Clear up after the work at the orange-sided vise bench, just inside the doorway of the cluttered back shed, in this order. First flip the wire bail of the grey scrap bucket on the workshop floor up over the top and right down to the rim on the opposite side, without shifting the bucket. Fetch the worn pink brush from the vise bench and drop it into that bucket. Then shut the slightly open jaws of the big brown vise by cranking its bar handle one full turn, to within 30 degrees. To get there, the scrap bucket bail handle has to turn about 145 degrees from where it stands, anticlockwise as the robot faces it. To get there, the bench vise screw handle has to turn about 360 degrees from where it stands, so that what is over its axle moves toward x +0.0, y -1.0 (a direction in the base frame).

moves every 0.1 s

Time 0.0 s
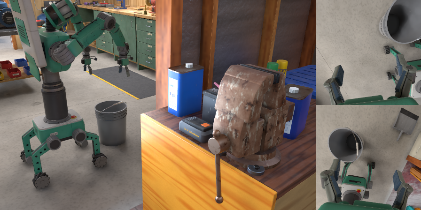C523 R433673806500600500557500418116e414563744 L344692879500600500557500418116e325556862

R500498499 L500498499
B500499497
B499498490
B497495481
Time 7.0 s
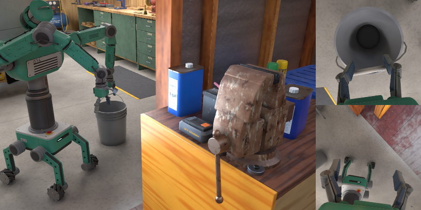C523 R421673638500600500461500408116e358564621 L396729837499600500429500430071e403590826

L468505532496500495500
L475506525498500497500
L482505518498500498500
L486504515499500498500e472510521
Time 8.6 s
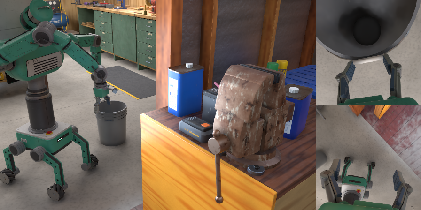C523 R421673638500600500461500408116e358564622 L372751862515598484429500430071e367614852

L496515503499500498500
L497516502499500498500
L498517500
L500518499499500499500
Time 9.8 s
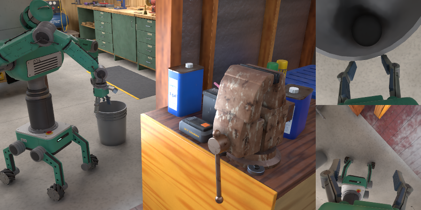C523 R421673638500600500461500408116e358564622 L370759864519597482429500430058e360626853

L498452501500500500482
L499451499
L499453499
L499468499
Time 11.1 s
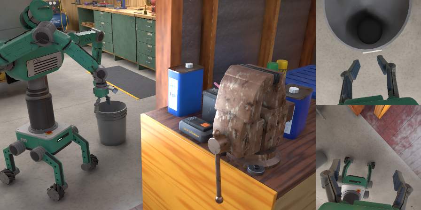C523 R421673638500600500461500408116e358564622 L372738866517598487433502426046e374604850

L511490513509490504500
L512488514510487505500
L513485514511485506500
L511482511511483507500
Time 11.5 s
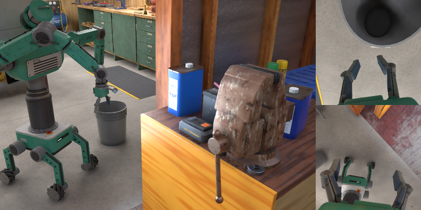C523 R421673638500600500461500408116e358564622 L378734872511599504447509416046e378598847

L510478508511481509500
L510474503511479510500
L512469498510478510500e517477484
L515464490508477511500e514473483
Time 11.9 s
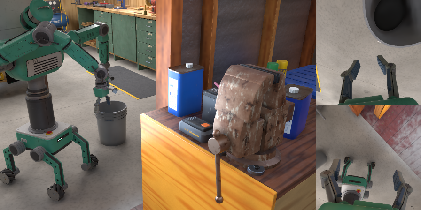C523 R421673638500600500461500408116e358564622 L383723875493598520473517405046e386588841

L524456481507478510500e513467480
L537447473505480508500e515462473
L551439468503483504500e514458468
L562434463501488500500e510456465
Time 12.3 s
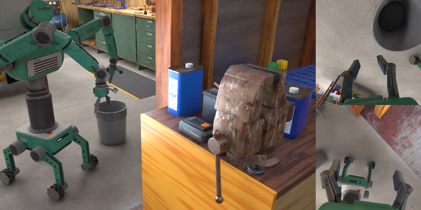C523 R421673638500600500461500408116e358564622 L398702865476594523499523403046e393571829

L568429460500492497500e505455462
L569425456500495495500e501456459
L567422450499498493500e496456457
L560420445498500492500e492458456
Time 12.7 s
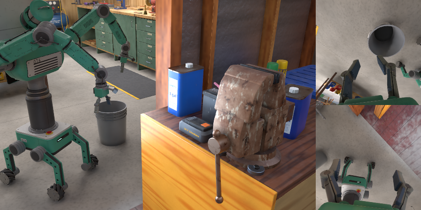C523 R421673638500600500461500408116e358564622 L427672847480596521509524403046e394550810

L551420439496500492500e488461456
L542422434495501493500e485465455
L533425430495503494500e482469455
L524428428494504494500e479473456
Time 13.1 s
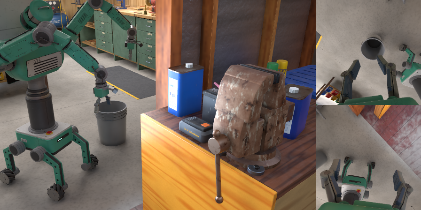C523 R421673638500600500461500408116e358563622 L446640820490598517510518402046e387534789

L516433428494504495500e478476458
L509438429494504496500e478480460
L502444431494505497500e477484462
L497451435494506497500e477488465
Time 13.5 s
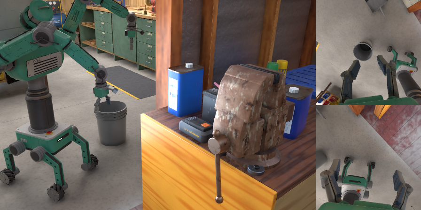C523 R421673638500600500461500408116e358563622 L451614789497599510505510401046e376524770

L493457440495506498500e479491469
L490463445495506498500e481493472
L489469451496505499500e483495475
L489474458496505499500e486497479
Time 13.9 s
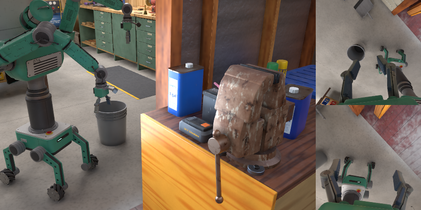C523 R421673638500600500461500408116e358563622 L447599765500600504497504400046e366520757

L489479465497504500500e489499483
L490483474498503500500e491500487
L493488481498503500500e495500491
L495492488e499501495
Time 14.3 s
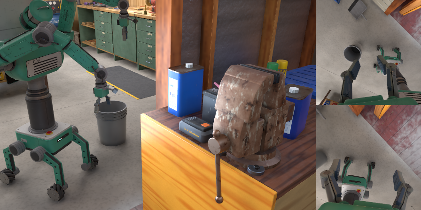C523 R421673638500600500461500408116e358563622 L444592753500600501492501400046e360519750

Le501501498
hold
hold
hold
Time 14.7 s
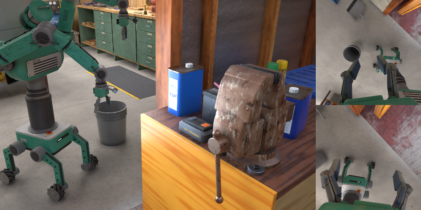C523 R421673638500600500461500408116e358563622 L443592752500600500492500400046e360519750

hold
hold
L498498499
L498499499
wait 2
L498498500
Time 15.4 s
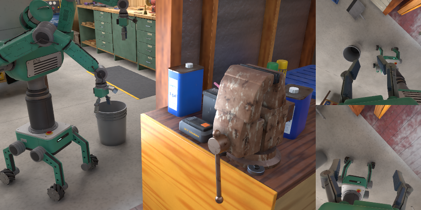C523 R421673638500600500461500408116e358563622 L443592752500600500492500400046e360519750

B502497497
B507490492
B513479485
B519469478
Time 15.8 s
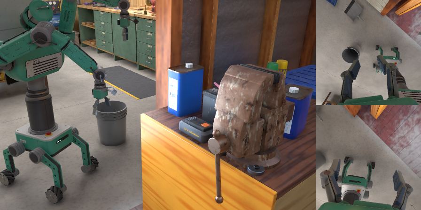C523 R420673628499600499458499409116e357563616 L446592742499600499488499401046e362519743

B525461472
B529454467
B532449463
B534445460
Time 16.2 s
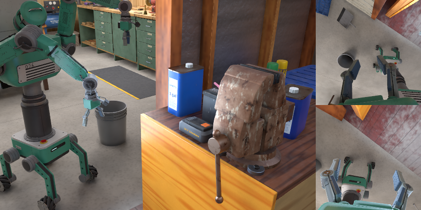C523 R415673592500600500449500414116e351563588 L452592702500600500478500402046e367519715

B535444458
B535444458
B534446460
B532450462
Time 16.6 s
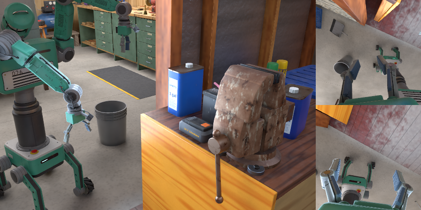C523 R404673551500600500439500421116e341563555 L454592656500600501467500406046e373519679

B528455466
B524462471
B519470478
B513479485
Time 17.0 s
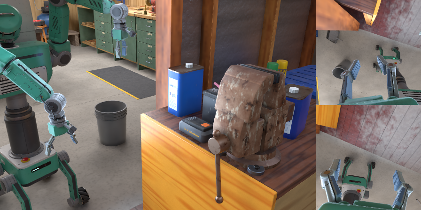C523 R394673526500600501433500426116e331563533 L452591625500600501459501409046e374519654

B507489492
B505497497
B510500498
B519500498
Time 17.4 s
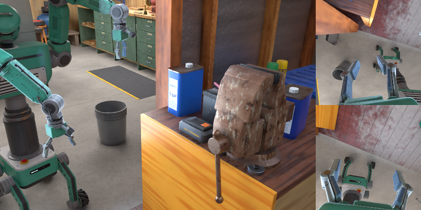C523 R395673522500600500432500426116e330563529 L455592622500600500458500409046e375519649

B530499497
B539498495
B548498494
B555498493
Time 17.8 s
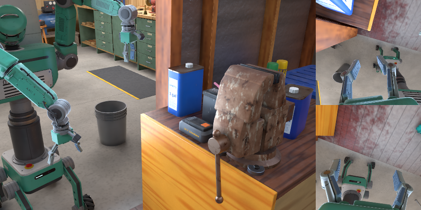C523 R406673508500600500431500428116e340564517 L467592606500600500457500410046e387519636

B561498492
B565498491
B568498491
B569498490
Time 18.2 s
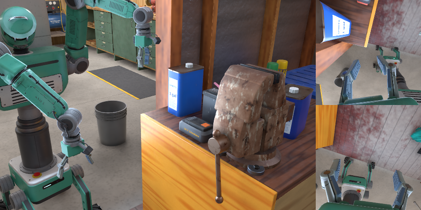C523 R423673485500600500429500429116e356563497 L487592582500600500455500411046e406519615

B570498490
B568498491
B565498492
B560498492
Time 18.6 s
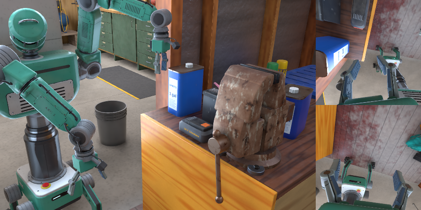C523 R440673462500600500427500431116e374563475 L506592557500600500452500412046e426519592

B555498492
B547498493
B539499495
B530499496
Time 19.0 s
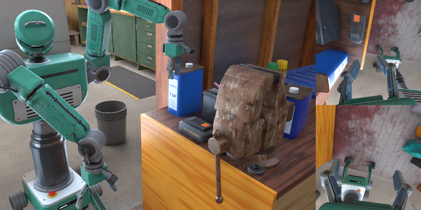C523 R450673446500600500426500433116e385563459 L518592540500600500451500413046e440519575

B520499497
B510500499
hold
hold
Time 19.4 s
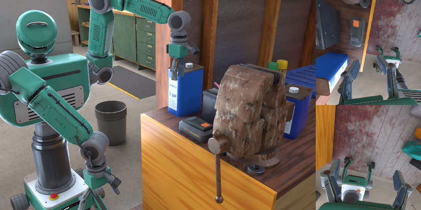C523 R452673443500600500426500433116e389563455 L521592536500600500450500413046e444519570

hold
hold
hold
hold
L513499512500507500500
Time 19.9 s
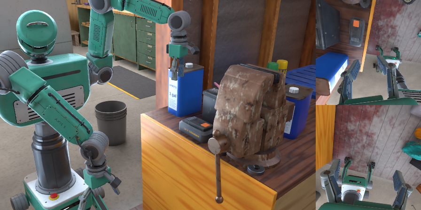C523 R452673443500600500426500433116e389563455 L521592537500600500450500413046e444519570

L528501523500514500500
L536503529500516500500
L535502529500517500497
L534501529500517499500
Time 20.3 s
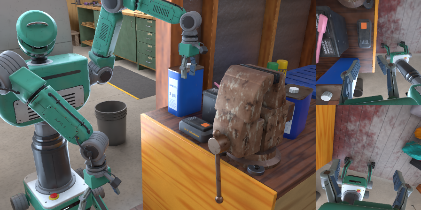C523 R452673443500600500426500433116e389563455 L534593548499600500432500426046e457520579

L533501529500517499500
L533501528500516499500
L533501527500516499500
L534501527500517499500
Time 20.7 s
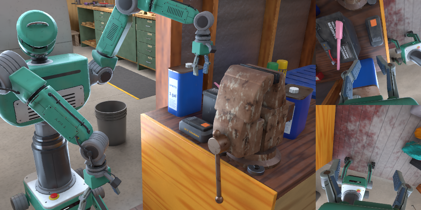C523 R452673443500600500426500433116e389563455 L549594560500600500416500445043e470524588

L534501528500517499500
L533502528500516500497
L533502528500516500500
L534501528500517499500
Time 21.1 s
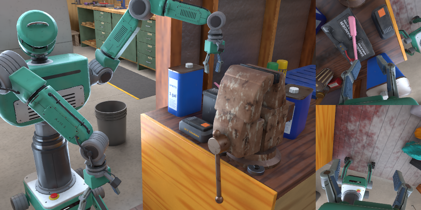C523 R452673443500600500426500433116e388563455 L564596572499600500405499468043e483531596

L531501526500516499500
L518500516500509499500
L505499506500503499500
hold
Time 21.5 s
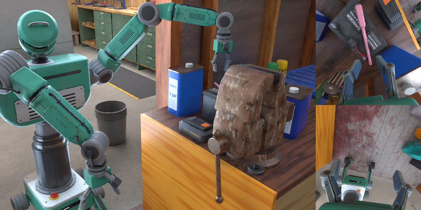C523 R452673443500600500426500433116e388563455 L573597580499600499402499482040e490537600

hold
hold
hold
L501510488500501500490
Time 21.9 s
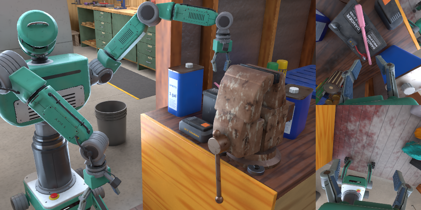C523 R452673443500600500426500433116e388563455 L573597580500600500402500482040e489537600

L503522478500502500500
L504528476500502500500
L502526481500502499500
L500523489
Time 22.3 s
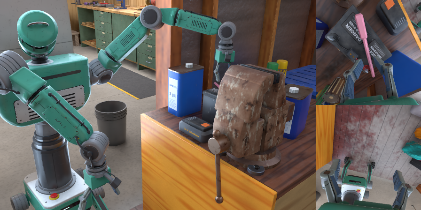C523 R452673443500600500426500433116e388563455 L575608571500600500401500485030e493541595

L499520495
L499518498
L498516500
L498509500
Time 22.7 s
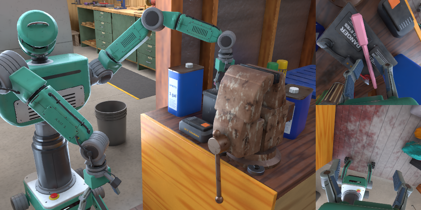C523 R452673443500600500426500433116e388563455 L575617569500600500401500485030e495543594

L498502501500500500500
hold
hold
L499498500500500500470
hold
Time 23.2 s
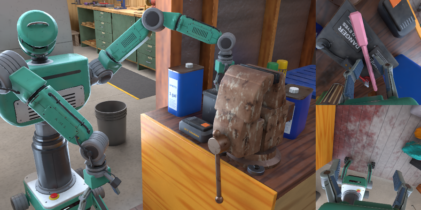C523 R452673443500600500426500433116e388563455 L575618569500600500401500485030e495543594

hold
hold
hold
hold
